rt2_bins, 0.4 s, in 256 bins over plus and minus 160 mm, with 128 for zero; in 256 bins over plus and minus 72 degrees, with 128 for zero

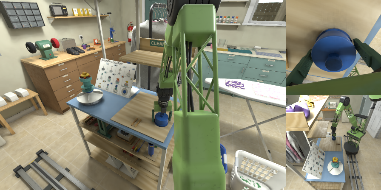R 622 -148 34, 0 0 -100, -25 -97 0, 104. Base. Head -17 33. Camera 25 168 667, 80 -25 -55, -29 -96 0

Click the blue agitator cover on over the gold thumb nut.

0 127 128 128 128 128 128 99 128 128 128 128 128
